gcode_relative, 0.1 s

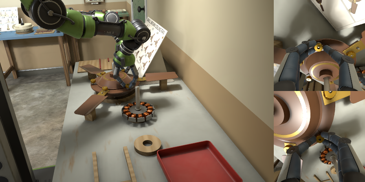R 473 -62 86, 6 0 -100, 95 -31 6, 12, tips 0 -16 145, 12 12 146, -12 14 147. L 488 107 89, -4 4 -100, 58 -81 -6, 20, tips 0 19 144, 12 -17 146, -12 -19 147. Base. Camera 312 -995 526, 19 87 -45, 97 -23 -4

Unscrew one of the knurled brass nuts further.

T1 G91 G1 X0.3 Y0.3 Z1.3 A0.0 B0.2 C-7.3 S13.6
T1 M100 (thumb) 0.0 -3.2 0.6
T1 M100 (index) 0.0 2.6 0.8
T1 M100 (middle) 0.0 2.9 0.8
T2 G91 G1 X-0.6 Y0.1 Z1.6 A0.0 B0.1 C-12.3 S18.4
